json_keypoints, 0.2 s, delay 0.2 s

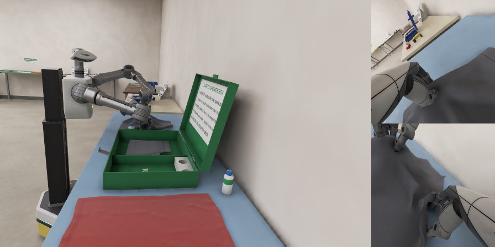R 524 -53 19, 2 0 -100, 99 15 2, 45, tips 14 20 134, 25 81 135, 7 82 135, -11 82 131. L 568 152 78, -1 -8 -100, -20 -98 8, 0, tips 19 -50 130, 20 -66 135, 6 -65 134, -11 -61 132. Base. Camera 147 -1758 557, 38 89 -26, 92 -37 8
{"right": {"points": [522.0, -52.3, 139.3, 491.7, -57.3, 18.8, 556.2, -47.8, 19.8], "thumb": [13.6, 20.3, 133.9], "index": [25.0, 81.5, 135.4], "middle": [6.8, 81.9, 135.4], "ring": [-11.2, 82.5, 131.4]}, "left": {"points": [569.7, 161.8, 197.5, 566.0, 142.5, 78.7, 570.0, 162.0, 77.1], "thumb": [18.8, -49.6, 130.0], "index": [19.9, -66.4, 134.9], "middle": [5.9, -64.7, 134.1], "ring": [-11.4, -61.2, 131.7]}, "base": [0.0, 0.0, 0.000]}

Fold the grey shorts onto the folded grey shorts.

{"right": {"points": [524.6, -39.3, 139.8, 494.6, -44.1, 19.3, 558.9, -34.6, 20.4], "thumb": [13.8, 20.7, 133.9], "index": [25.0, 81.2, 135.4], "ring": [-11.1, 81.8, 131.4]}, "left": {"points": [569.6, 161.6, 197.8, 565.9, 142.3, 79.0, 569.9, 161.8, 77.4], "thumb": [21.7, -79.1, 111.9], "index": [21.4, -40.5, 123.7], "middle": [6.4, -54.5, 129.2], "ring": [-11.4, -60.7, 131.6]}}
